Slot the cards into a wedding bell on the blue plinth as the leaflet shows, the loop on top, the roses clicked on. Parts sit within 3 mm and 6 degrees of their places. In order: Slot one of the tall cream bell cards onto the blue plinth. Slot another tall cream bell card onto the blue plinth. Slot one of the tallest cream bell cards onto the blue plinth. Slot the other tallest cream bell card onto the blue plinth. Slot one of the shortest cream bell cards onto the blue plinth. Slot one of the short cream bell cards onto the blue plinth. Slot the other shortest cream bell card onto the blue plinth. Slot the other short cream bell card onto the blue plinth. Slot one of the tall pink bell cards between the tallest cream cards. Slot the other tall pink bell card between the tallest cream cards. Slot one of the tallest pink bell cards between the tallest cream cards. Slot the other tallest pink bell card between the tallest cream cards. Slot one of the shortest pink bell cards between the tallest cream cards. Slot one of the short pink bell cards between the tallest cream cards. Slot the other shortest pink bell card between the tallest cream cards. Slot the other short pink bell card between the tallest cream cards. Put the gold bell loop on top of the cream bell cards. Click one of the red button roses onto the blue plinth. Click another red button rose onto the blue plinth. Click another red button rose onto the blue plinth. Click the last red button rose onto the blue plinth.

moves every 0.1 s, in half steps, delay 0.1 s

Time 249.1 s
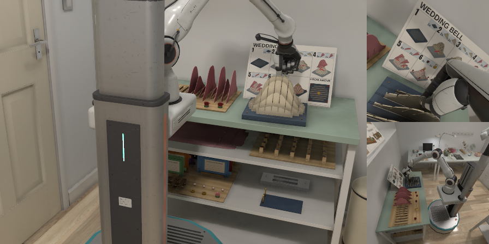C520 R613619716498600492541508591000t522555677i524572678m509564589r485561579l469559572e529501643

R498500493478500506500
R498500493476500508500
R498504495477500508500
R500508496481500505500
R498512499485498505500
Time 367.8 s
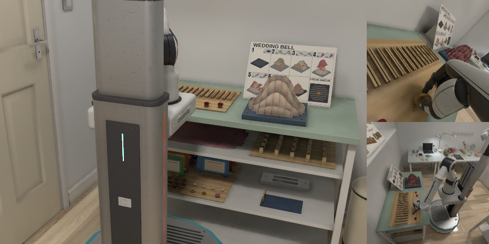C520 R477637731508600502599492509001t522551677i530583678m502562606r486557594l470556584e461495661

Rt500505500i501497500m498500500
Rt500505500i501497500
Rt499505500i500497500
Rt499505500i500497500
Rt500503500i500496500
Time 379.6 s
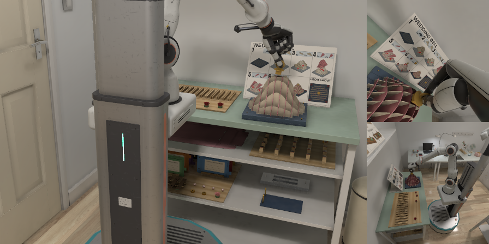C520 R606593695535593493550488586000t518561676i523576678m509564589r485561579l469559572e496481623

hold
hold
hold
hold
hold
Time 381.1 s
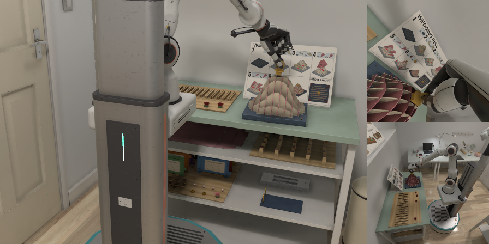C520 R606594695543590489548488587000t518561676i523576678m509564589r485561579l469559572e495481623

hold
hold
hold
hold
hold
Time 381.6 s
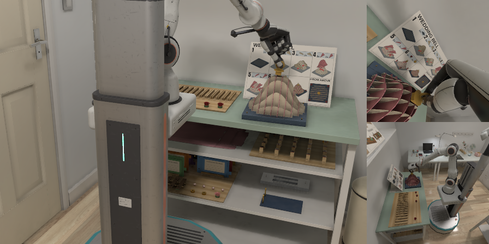C520 R606594695543590489548488587000t518561676i523576678m509564589r485561579l469559572e495481623

R500500496500498500500
R501502496500496500500
R505502498
R505502498503496499500
R503504497
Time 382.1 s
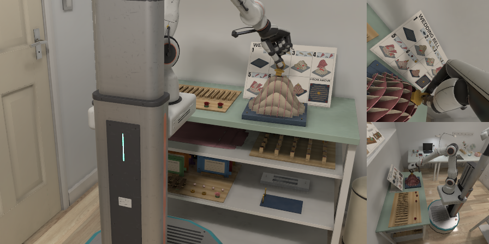C520 R606594695542590489546489588000t518561676i523576678m509564589r485561579l469559572e496481623

hold
hold
hold
hold
hold
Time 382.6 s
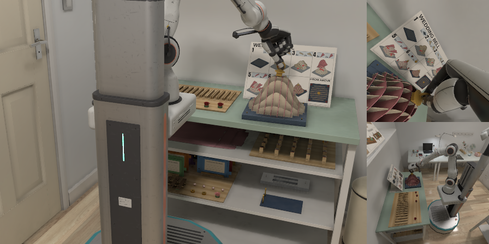C520 R607595695543590490545488588000t518561676i523576678m509564589r485561579l469559572e496481623

R503500499
R504500500
hold
hold
hold
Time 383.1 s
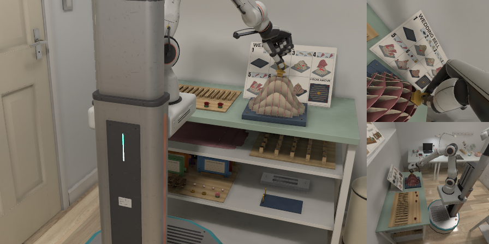C520 R608595695543590491545487588000t518561676i523576678m509564589r485561579l469559572e497481624

R498500499
R498504499
R498508499
R498508499
hold
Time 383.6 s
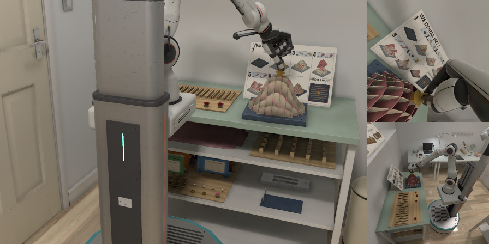C520 R608596695543590491545488588000t518561676i523576678m509564589r485561579l469559572e498481624

hold
hold
R496506500
R495514502
R495516502
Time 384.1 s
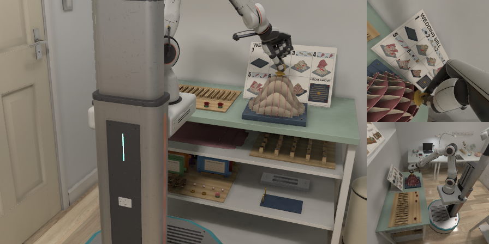C520 R607598695543590491545488588000t518561676i523576678m509564589r485561579l469559572e498482625

R496512500501500498500
R496508499
hold
hold
hold
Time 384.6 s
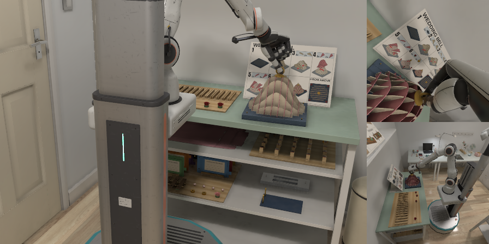C520 R607600695543590491545487588000t518561676i523576678m509564589r485561579l469559572e499482625

Rt504507498i501492498m500500501r500500501l500500501
R498498499t504499499i500499499m500501505r501497504l501499502
Rt504490500i499507500m500499512r500497509l501497507
Rt504488500i499510500m500499509r500498507l501497511
Rr500499505
Rm499500503r500500503l501499505
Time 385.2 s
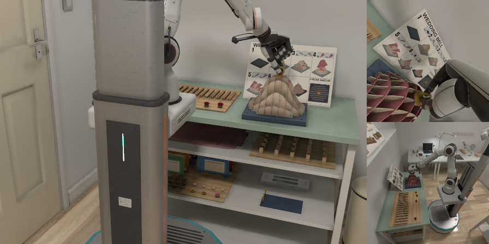C520 R607600695543590491545487588003t522549676i523584678m509563600r486558588l469556582e499482625

Rr500500503l501500502
Rm500500503r500500503
Rm500500503r500500503
R500494500502500501500r500500503
R501492498503500503500m500499502
R501492498502498505500
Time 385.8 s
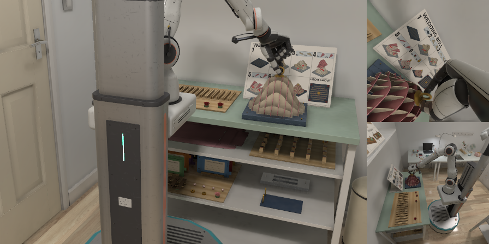C520 R607599695543590492545486588005t522548676i522586678m509563604r486557593l470556585e499482625

R501494498
R501494498500500504500
R500490500504500506500
R502484501505498509500
R503478499506498511500
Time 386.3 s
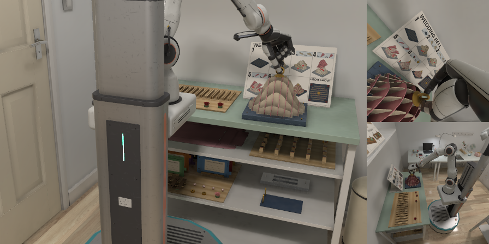C520 R607597696539592495545486588005t522548676i522586678m509562605r486557594l470556585e499482624

R502472494508498514500
R502462494509498516500t500493500i499507500
R501456496508500518500t500490500i499510500
R491458496507506516500
R472468495503516510500
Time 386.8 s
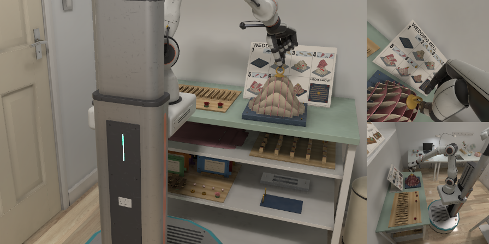C520 R607590695527596501545487588013t522542676i522591678m509562605r486557594l470556585e499481622

R458474497500522504500
R458480498499522502500
R462490498499520502500
R466498499499518502500
R468500500499516502500
